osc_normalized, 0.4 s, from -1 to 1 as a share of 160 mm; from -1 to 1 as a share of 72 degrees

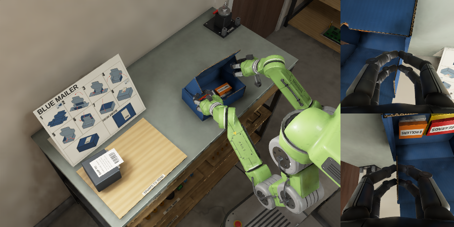R 580 -106 160, 73 -3 -68, 7 100 3, 0, tips 18 -7 144, 18 7 143, -18 6 143, -18 -7 144. L 561 109 123, 80 -23 -55, 16 97 -18, 0, tips 18 8 146, 18 -4 147, -18 -7 145, -18 10 146. Base. Camera -70 756 1338, 44 -33 -83, -60 -80 0

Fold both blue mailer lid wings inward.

[-0.054, -0.034, -0.062, -0.040, -0.091, 0.063, 1.00, 0.000, 0.000, 0.000, 0.000, 0.000, 0.000, 0.000, 0.000, 0.000, 0.000, 0.000, 0.000, -0.028, 0.041, -0.090, 0.031, -0.070, -0.045, 1.00, -0.001, -0.011, -0.007, 0.000, 0.015, -0.008, 0.000, 0.020, -0.004, 0.000, -0.018, -0.005, 0.000, 0.000, 0.000]
